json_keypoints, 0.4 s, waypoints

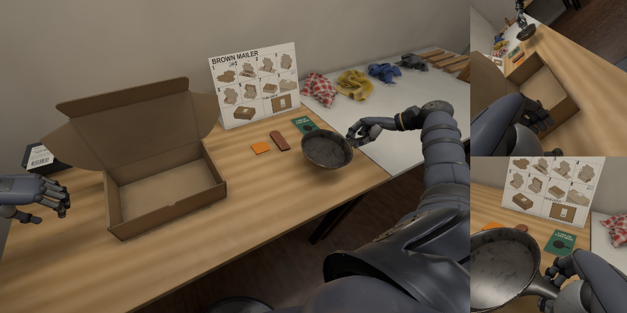R 402 -652 871, 1 48 -88, 100 -1 0, 7, tips 15 35 123, 22 66 125, 6 47 123, -10 43 56, -21 43 50. L 498 261 943, 0 0 -100, 5 100 0, 33, tips 14 -23 124, 20 -71 125, 4 -71 125, -13 -72 122, -28 -74 109. Base. Head -26 48. Camera 122 -36 1380, 60 -29 -74, -44 -90 0
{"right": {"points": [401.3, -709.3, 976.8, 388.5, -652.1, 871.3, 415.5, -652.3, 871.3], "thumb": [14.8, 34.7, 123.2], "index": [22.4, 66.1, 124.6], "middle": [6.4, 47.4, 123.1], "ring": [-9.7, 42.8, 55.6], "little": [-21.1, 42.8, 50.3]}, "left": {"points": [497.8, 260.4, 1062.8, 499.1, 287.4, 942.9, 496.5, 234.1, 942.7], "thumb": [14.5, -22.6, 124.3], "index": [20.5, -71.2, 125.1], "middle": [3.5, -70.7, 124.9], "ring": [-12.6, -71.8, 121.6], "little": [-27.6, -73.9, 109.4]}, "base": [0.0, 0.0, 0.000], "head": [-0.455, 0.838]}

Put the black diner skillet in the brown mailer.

{"right": {"points": [400.2, -710.8, 1003.2, 391.0, -650.8, 899.2, 411.0, -651.0, 899.3], "thumb": [15.8, 67.2, 107.3], "index": [22.0, 49.4, 118.7], "middle": [5.3, 44.1, 121.3], "ring": [-10.0, 43.2, 55.6], "little": [-21.2, 42.3, 50.7]}, "left": {"points": [497.2, 261.3, 1062.8, 498.6, 288.3, 942.8, 496.0, 234.7, 942.7], "thumb": [14.8, -23.1, 124.5], "middle": [3.5, -70.8, 124.9], "little": [-27.6, -74.0, 109.4]}}
